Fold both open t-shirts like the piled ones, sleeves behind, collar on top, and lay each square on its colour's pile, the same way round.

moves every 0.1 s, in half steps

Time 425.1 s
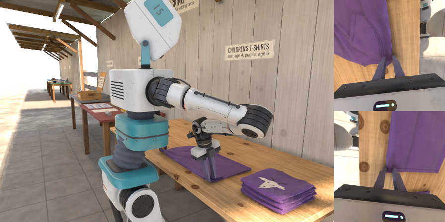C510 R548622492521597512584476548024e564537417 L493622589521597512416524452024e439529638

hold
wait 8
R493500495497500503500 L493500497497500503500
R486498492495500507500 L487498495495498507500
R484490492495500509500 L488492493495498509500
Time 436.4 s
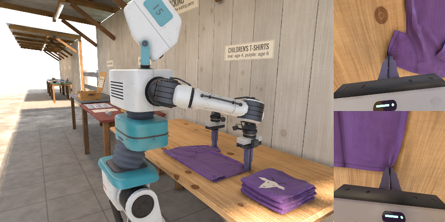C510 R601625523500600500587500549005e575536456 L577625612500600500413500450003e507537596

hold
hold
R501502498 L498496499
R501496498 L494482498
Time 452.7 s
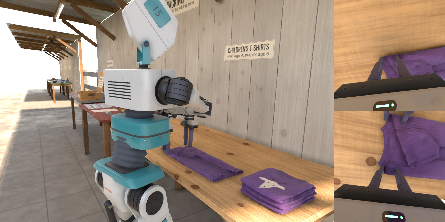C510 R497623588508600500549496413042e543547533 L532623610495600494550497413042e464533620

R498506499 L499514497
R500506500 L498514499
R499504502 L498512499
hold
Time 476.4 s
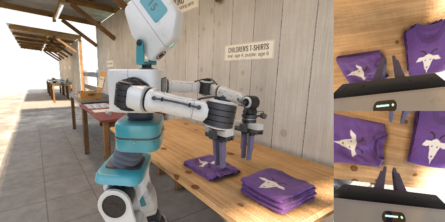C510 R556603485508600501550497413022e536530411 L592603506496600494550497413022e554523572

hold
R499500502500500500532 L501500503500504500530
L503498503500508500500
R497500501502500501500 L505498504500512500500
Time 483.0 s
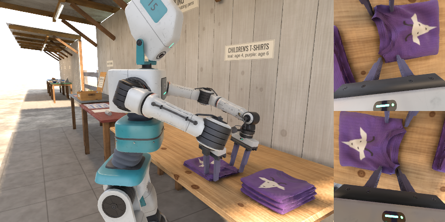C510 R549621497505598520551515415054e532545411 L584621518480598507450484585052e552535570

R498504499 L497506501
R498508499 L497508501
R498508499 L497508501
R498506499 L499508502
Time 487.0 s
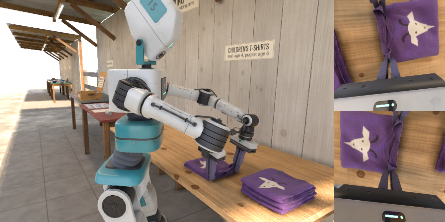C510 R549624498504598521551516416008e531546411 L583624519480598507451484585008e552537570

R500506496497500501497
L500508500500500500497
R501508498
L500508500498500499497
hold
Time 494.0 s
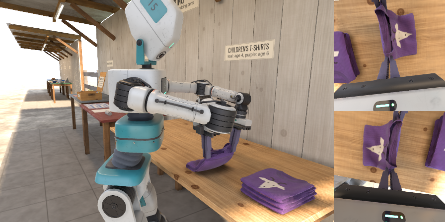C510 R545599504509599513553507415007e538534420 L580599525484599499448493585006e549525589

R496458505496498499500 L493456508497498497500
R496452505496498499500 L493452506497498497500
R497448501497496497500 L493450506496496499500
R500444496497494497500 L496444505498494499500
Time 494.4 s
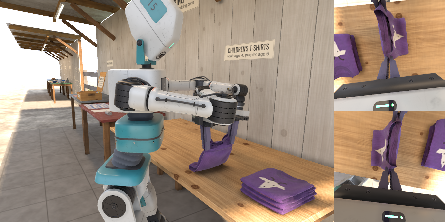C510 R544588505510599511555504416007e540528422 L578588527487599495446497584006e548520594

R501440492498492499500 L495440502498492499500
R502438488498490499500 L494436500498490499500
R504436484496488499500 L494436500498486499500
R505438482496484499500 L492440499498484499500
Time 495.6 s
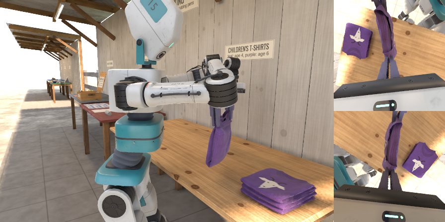C510 R552557487511599510584497446007e535513409 L574557522496599487415503553006e545506597

R535478443497470497500e475484454 L496478464497470497500
R537482443497470497500e471476453 L495480462497470497500
R538484446498470495500e473484460 L496484460497470497500
R538488446498470495500 L498490461498470495500
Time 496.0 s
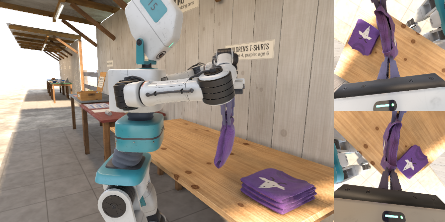C510 R560553475511599511594494467007e530509399 L573553514501599485405506532006e546502593

R539490448498470495500 L498492461498470495500
R537496452500470496500 L498494461499470497500
R535500453499472497500 L498498461499472497500
R536500456499474497500 L499500459500474496500
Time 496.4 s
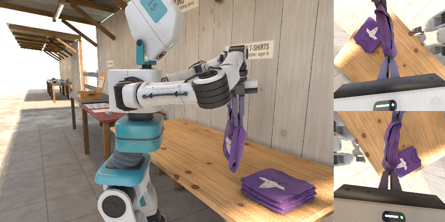C510 R568552464511599513599491488007e526511394 L573551505508599485401509510006e548499586

R535500458500474496500 L499500459500474496500
R536500456500474496500 L499500457499474497500
R538500457500474496500 L500500455499474497500
R538500457500474496500 L503500454500472496500
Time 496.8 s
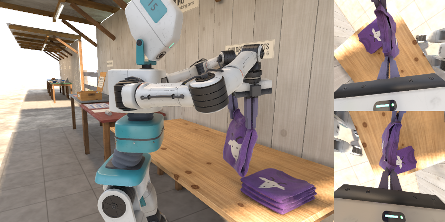C510 R577552454510598516599488508007e524513391 L573552495513598487401512490006e550496577

R535500458500474496500 L501500453500474496500
R535502460500476496500 L501500453501476496500e501484447
R536502462499476497500 L503502454501476498500e498482444
R533500463499478497500 L504502455499478497500
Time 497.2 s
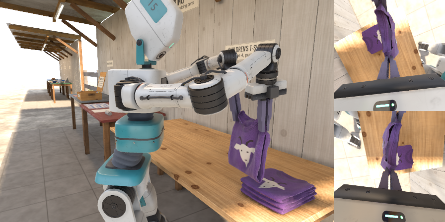C510 R585552445509598518595486527007e523514390 L573552484517598491405514471006e550493564

R529500468500480496500 L503500458499480497500
R528500472501482496500 L503500463501482498500
R527502474501482498500 L503500463501482498500
R524502475499484497500 L505500465501484498500
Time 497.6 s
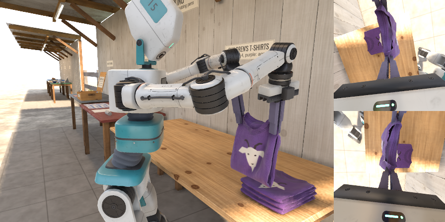C510 R591552438508598520590484540007e524514391 L574552476520598494411515457006e549492554

R521500478499488497500 L502500471501488498500
R518500481501490498500 L503500475499490497500
R515500484501490498500 L502500477499490497500
R511500487501492498500 L503500480501490498500
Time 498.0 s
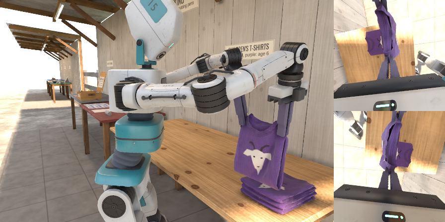C510 R595552434508597521586483548007e525513393 L575552470521598496415517450006e548491546

R511500489498494499500 L502502484501492498500
R507500494498496499500
R503500499500498500500 L501500498
hold
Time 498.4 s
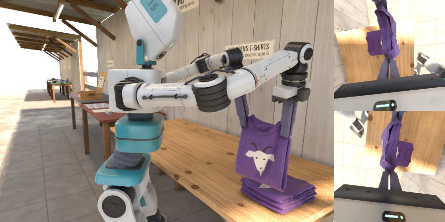C510 R597552432507598521584483551007e526513394 L575552467522597497417518447006e547491543

hold
hold
hold
hold
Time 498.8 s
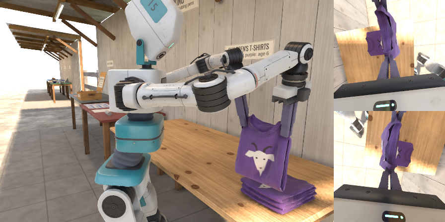C510 R597552432507597521584483551007e526513394 L575552467522597497417517447006e547491543

hold
R501506503 L503506503
R505514504 L507516505
R510522508 L511522506499500502500
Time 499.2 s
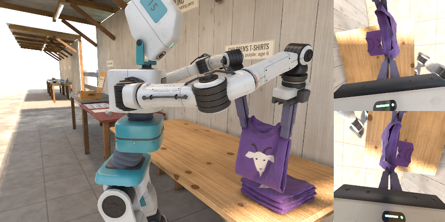C510 R597554433507598521584483551007e526514394 L575554468522597497417517447006e547492544

R514528509 L514526509
R517530511 L517530513
R521532512 L520534514
R524534516501500498500 L524534516501500498500
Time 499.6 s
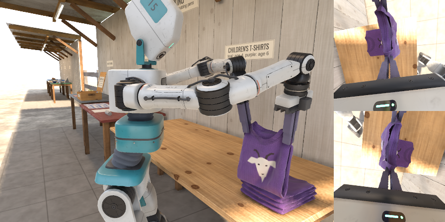C510 R601561435507598521584483551007e528516397 L579561470521598497417517447006e549496546

R528532517501500496500 L530532518503500497500
R532528518504500495500 L532528518504500495500
R533526521505500493500 L533526521503498493500
R535524522504500491500 L535524522504498491500
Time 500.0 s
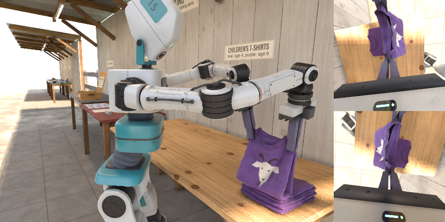C510 R608567440510597524584479550007e531519401 L586567475525597499418521447006e551499548

R535524520504500491500 L535524520505500491500
R533524519506500489500 L533524519505500491500
R533526519506500489500 L532526518506498489500
R530528518505502491500 L530528518506498489500
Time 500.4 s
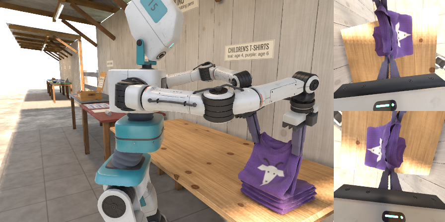C510 R615573444517595527582471549007e533523404 L594573479532595504420529448006e551501548

R528528517505502491500 L530528518505498491500
R528530517505500491500 L528530517505498491500
R526532516505500491500 L526532516504500491500
R526532516506500489500 L524534516504500491500
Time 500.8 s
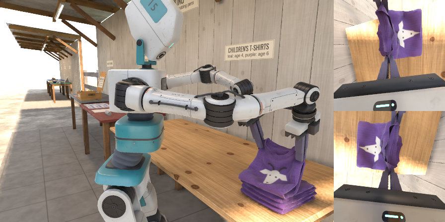C510 R621580448523592531581464547007e534527407 L600580483538592508422536449006e552504548

R524532516506500489500 L524532516505500491500
R523532513505502491500 L523532513505498491500
R520530510505502493500 L519530512505498493500
R515524510503500493500 L516524508503500493500
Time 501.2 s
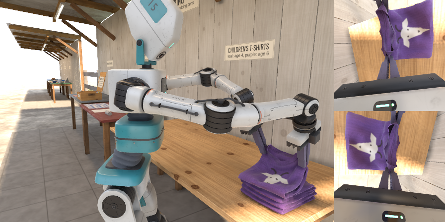C510 R626587451529589535579457545007e534531408 L605587486543590511425542449006e552508547

R512522509503500493500 L512520507503500493500
R511518506502500494500 L508518507504500495500
R507512503503500497500 L507512505
R503506503 L504506501501500498500
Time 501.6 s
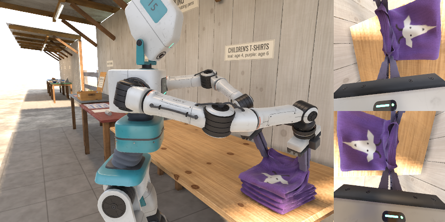C510 R628591452532587536577454544007e534534409 L607591487546588513426546451006e552510547

R500502500501500498500 L502502501
hold
hold
hold
hold
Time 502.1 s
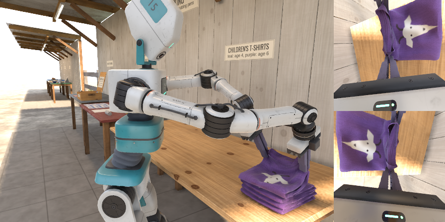C510 R628591452533587537577453544007e534534409 L607591487546588513426546451006e552510547

hold
R504502501502502501500 L502502501499500497500
R505506504504502500500 L503506503498502493500
R506510507505502498500 L507512505501502492500
R509514505504502495500 L509514505503500493500
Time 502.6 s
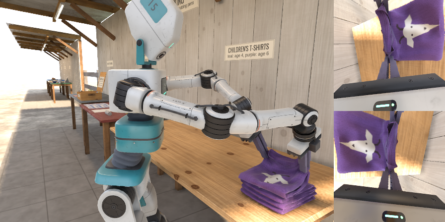C510 R629593453533586538577452542007e534535409 L608593488550586512428549451006e553511547

R511518506505500493500 L509518505505500493500
R511520506505500491500 L508520507505500493500
R511518506505502491500 L511518506503498493500
R509518505503502493500 L511518506503498493500
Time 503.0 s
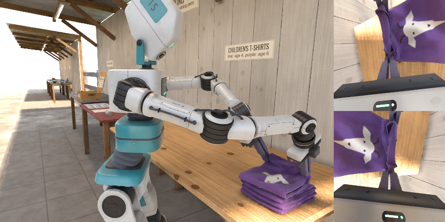C510 R632597455538583541575446539007e533539409 L610597490554583515431554452006e553513546

R508518507503500493500 L508518507505500493500
R506520507505500493500 L508520507505500493500
R507520505505502493500 L509520505503500493500
R507518503505502493500 L507518505503500493500
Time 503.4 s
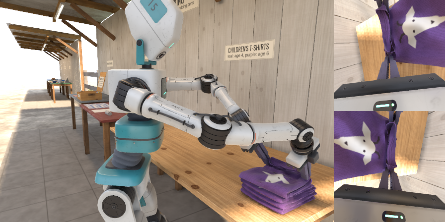C510 R633601456543579543572441537007e532543409 L612601491558579518434559454006e552516544

R505514504 L505514504
R504510501501500496500 L504510501503500497500
R501506503 L502506501
hold
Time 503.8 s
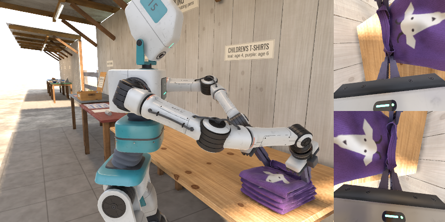C510 R634604456545578544570439536007e531545409 L613604491560577519435562455006e552518543

hold
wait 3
R504498501500500500533 L503496503498500499534
R507494503502498501500 L507492505
R509492505 L509492505
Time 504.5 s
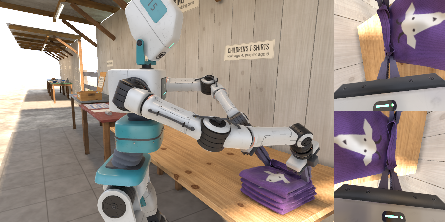C510 R635603457544578545570439536007e532544410 L613603492560578518435561454006e552517544

R509492505500500500500 L509492505
R507492503 L507492505
R506494502 L507494505499502502500
R504496501
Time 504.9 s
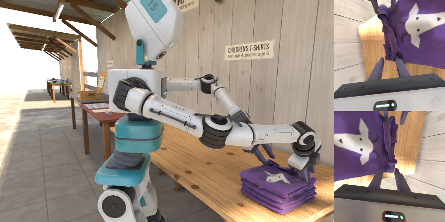C510 R636601458544578545570439536040e533543412 L615601493560578518435561455040e553516545

L500500500500500500500
hold
hold
L500500500
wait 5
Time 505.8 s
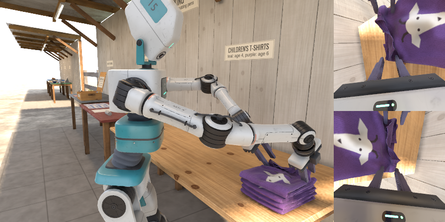C510 R636601458544578545570439536040e533543412 L615601493560578518435561455040e553516545

hold
R502500501 L504500501501500498500
R506500502503500499500 L506498502501500496500
R509500505503500497500 L507498503501500496500
R509500505502500494500 L509498505502500494500
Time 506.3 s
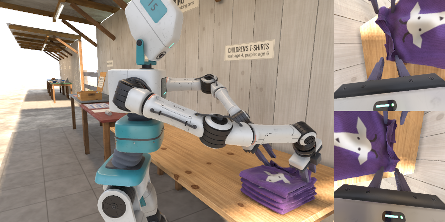C510 R638601458545577546570438535040e534543413 L616601494562576519436563455040e553516545

R511498506504502495500 L511498506502500494500
R511498506505502493500 L511498506502500494500
R514498509505500493500 L512500509505498493500
R516498508505500493500 L515500510505498493500
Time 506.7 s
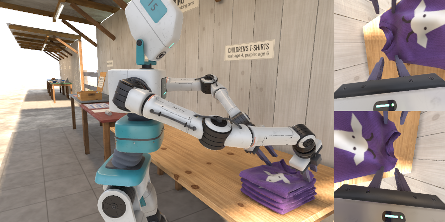C510 R640601460549573548567433533040e533544414 L619600495565573521439567457040e552517544

R517498511505502493500 L518498509503500493500
R517500511503502493500 L519498512504500491500
R520498514504500491500 L521498512505500491500
R523498513505500491500 L521498512505500493500
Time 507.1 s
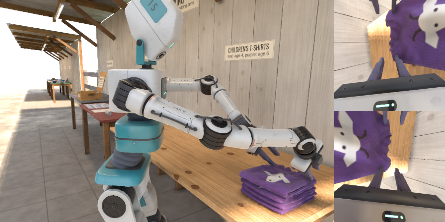C510 R644600462553568550563429530040e534546418 L623600498569568523444572459040e552518543

R525500514505502491500 L525500514505498491500
R527498514505502491500 L526500516505498491500
R525498514505500493500 L523498513503500493500
R521498512502500494500 L519498512502500494500
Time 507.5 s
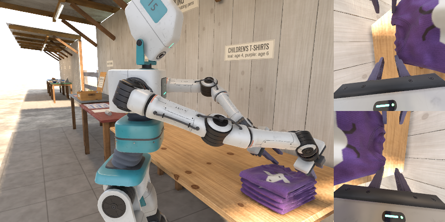C510 R650600465557563552559424527040e537545426 L628600501573563526448576461040e552519542

R512496509 L512494509e503516510
R503488503 L503488503e505506510
R499470497 L498472499
R493456495 L493456495
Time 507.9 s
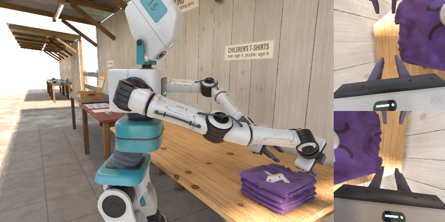C510 R651597467558562552558423527040e537544426 L630597502574562527449577461040e552519544

R491450495499500502500 L491450495499500502500
R487456495499500504500 L489454494499500504500
R486460492498500506500 L488460493498500506500
R481464488495498509500 L483464489495500509500
